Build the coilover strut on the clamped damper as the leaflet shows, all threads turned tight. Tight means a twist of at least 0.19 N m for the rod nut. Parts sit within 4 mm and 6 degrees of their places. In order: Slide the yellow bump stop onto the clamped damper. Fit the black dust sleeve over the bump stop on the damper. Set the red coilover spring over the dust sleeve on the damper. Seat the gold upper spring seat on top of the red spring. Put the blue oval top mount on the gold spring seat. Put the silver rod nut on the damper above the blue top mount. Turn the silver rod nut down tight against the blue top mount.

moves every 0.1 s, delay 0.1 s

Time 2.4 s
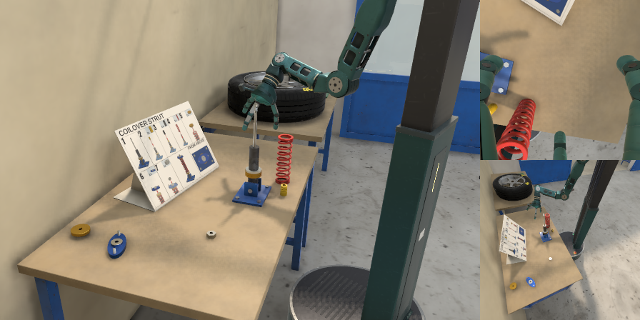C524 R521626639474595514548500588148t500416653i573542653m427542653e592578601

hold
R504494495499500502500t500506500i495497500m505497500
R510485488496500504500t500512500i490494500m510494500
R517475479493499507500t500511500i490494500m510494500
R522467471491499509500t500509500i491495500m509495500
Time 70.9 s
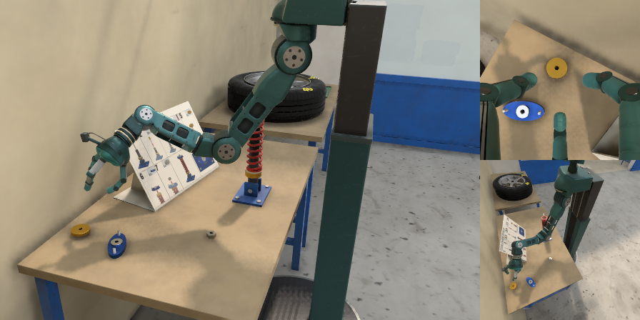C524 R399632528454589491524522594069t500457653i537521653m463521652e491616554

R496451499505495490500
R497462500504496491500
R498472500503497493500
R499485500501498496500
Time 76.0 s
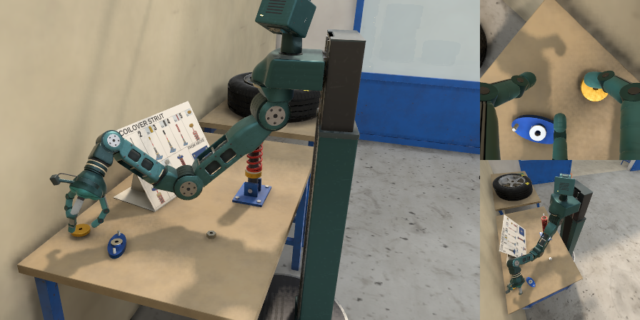C524 R391660506467594488506515599070t500457653i537522653m463522652e465645542

hold
hold
R495495510502499496500
R490489519504499491500
R485487527506498487500
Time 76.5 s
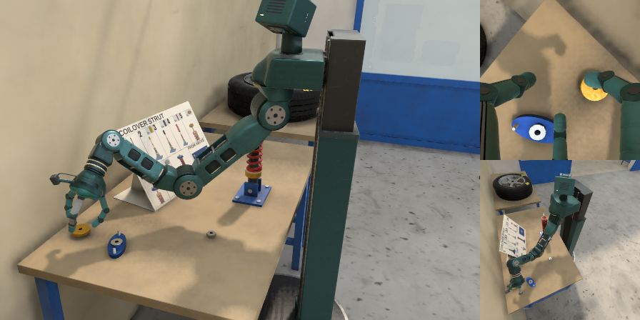C524 R390659509470595489506513599070t500457653i537522653m463522652e461641544

R484494529507497484500
R484508527507497483500
R487521522506498485500
R492528513505499490500
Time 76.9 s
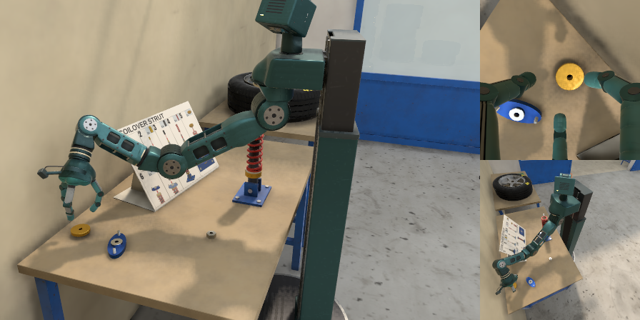C524 R385659520493600497504503600070t500457653i537522653m463522652e451623547

R497525506503499495500
R499516502
hold
R500501500
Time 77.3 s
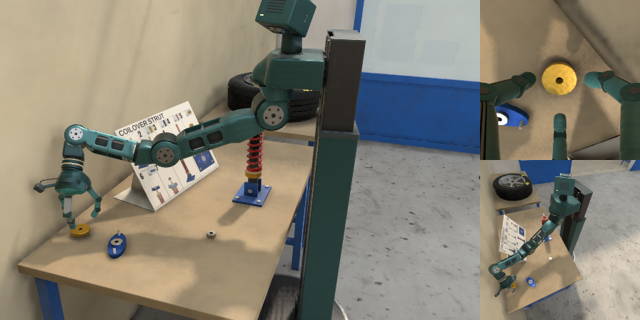C524 R384667523500600500503500600070t500457653i537522653m463522652e449620548

hold
R501502499
R500512499
R500522499t500502500i498499500m502499500
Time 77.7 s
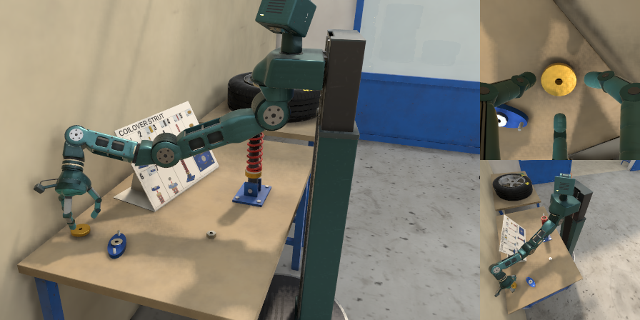C524 R384668523500600500503500600070t500457653i537522653m463522652e449621548

R500525499t500504499i496497499m504498499
R500522499499500500500t500502500i498499500m502499500
R500513500
hold
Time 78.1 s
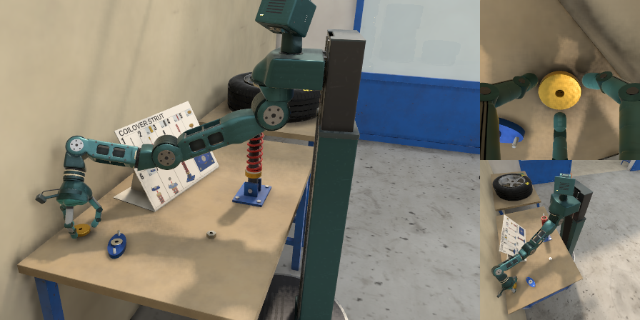C524 R384677523500600500503500600064t500460652i535520652m465520652e450623548

R500500500
Rt500503500i497499500m502499500
Rt500506500i496497500m504498500
hold
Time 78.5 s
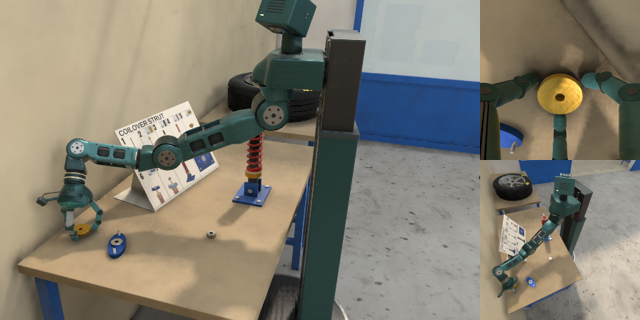C524 R384678523500600499503501600061t500462653i534519653m466520652e450623548

Rt500506500i496497500m504498500
Rt500506500i496497500m504498500
Rt500501500i499499500m500500501
Rt500504498i495497498m505497498
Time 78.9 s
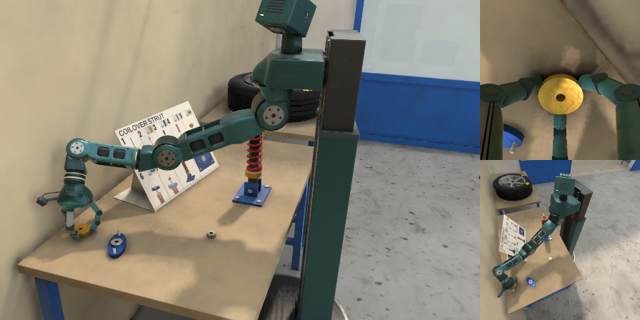C524 R384678523500600499503501600055t500466653i531518653m468519653e450623548

Rt500509497i489494496m511494496
Rt500512496i485492495m515491495
hold
hold
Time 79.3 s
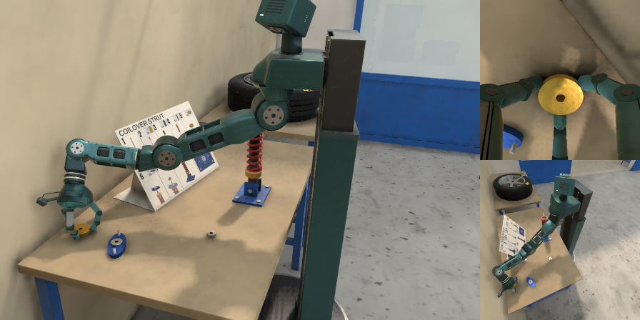C524 R384678523500600499503501600052t500467652i530517652m469518652e450623548

hold
hold
R500499500
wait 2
R500485500
R501471501500501501500
R504463502499503505500
R509464504498506508500
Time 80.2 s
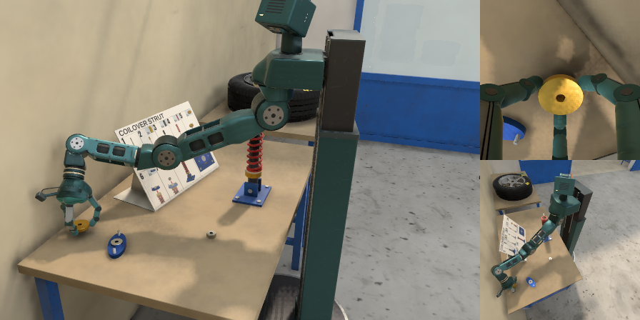C524 R384670523499600499504501600052t500467652i530517652m469518652e451625548

R514462505496509511500
R517460507495510513500
R519460507494511514500
R519461507493512515500
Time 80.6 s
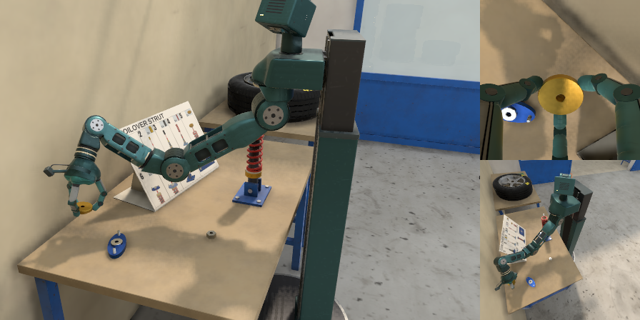C524 R389654525481598495516508598052t500467652i530517652m469518652e458638550

R520464506492512514500
R520467505491512513500
R519471504491512513500
R519475504491511512500
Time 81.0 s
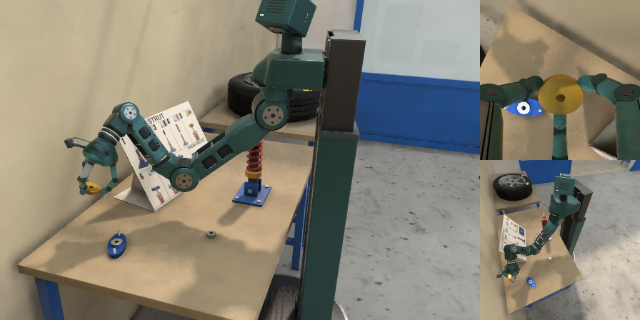C524 R397640527460591490529523593052t500467652i530517652m469518652e465646552

R516481502493509509500
R512487501494507506500
R506492500496504504500
hold
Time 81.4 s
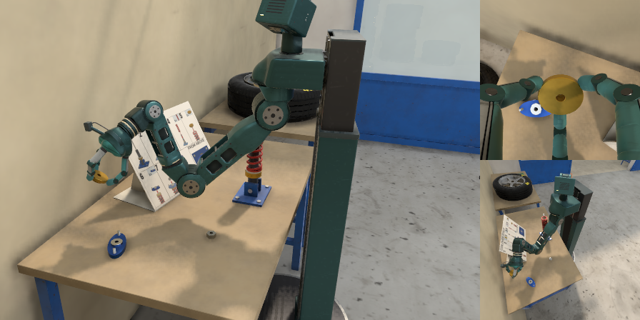C524 R403632527447584487536536586052t500467652i530517652m469518652e468650552

hold
R500500500
hold
B497500500
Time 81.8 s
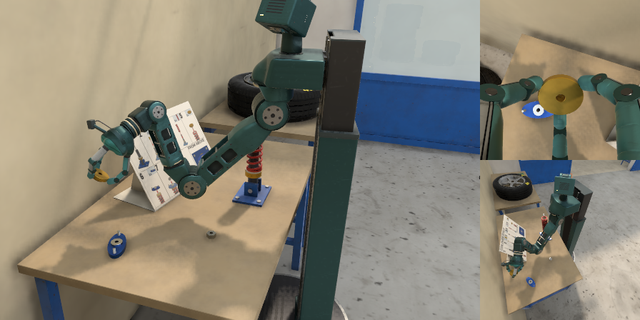C524 R403632527446583487536537586052t500467652i530517652m469518652e468650552

B490500500
B481500500
B472500499
B464500498
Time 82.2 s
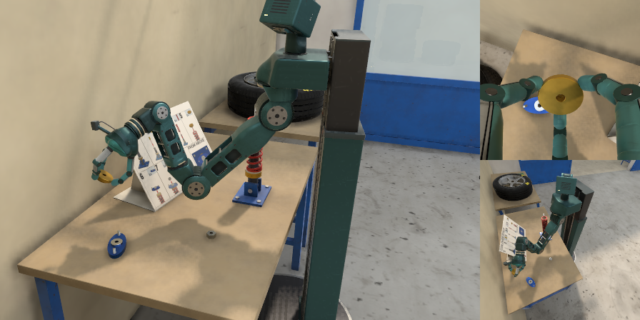C524 R409632526447584487536537586052t500467652i530517652m469518652e475650551

B456500498
B449500498
B443500498
B437500499
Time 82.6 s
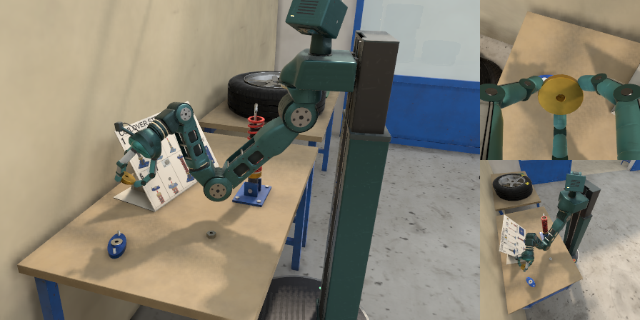C524 R429632523447584487536537586052t500467652i530517652m469518652e495650548

B433500500
B429500500
B427500500
B426500500
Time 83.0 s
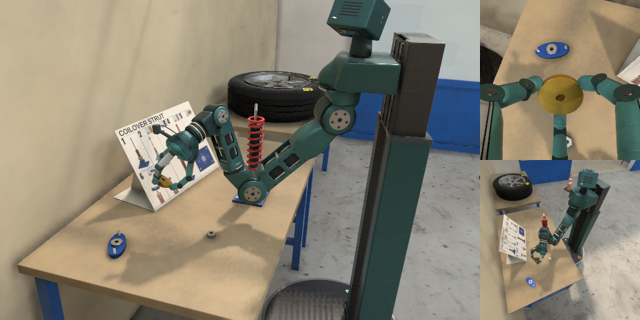C524 R458632519447583487536537586052t500467652i530517652m469518652e524650544

B426500500
B426500500
B428500500
B432500500
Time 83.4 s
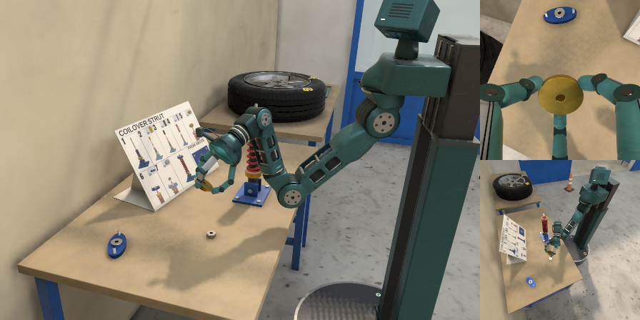C524 R489632515446583487536537586052t500467652i530517652m469518652e554650540

B436500500
B440500500
Ri486493495m514492495 B446500500
Ri486493495 B453500500
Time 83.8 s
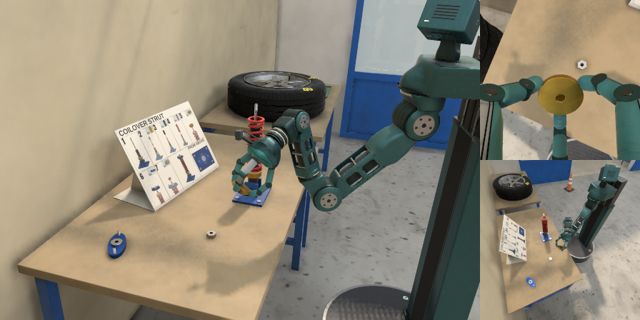C524 R513632512446583487536537586052t500467652i530517652m469518652e579650537

Ri486494495 B461500500
Ri486494496 B469500500
Ri486494496 B477500500
Ri486494496 B486500500
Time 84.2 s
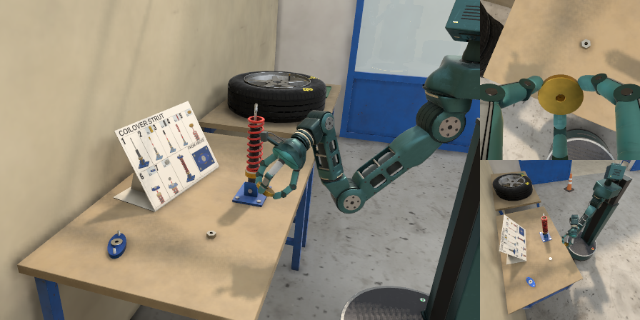C524 R527632510446583487536537586052t500467652i530517652m469518652e592650535

Ri486494496 B494500501
Ri486494495 B499500507
Ri486494495 B501500516
R500500500i486494495 B501500528
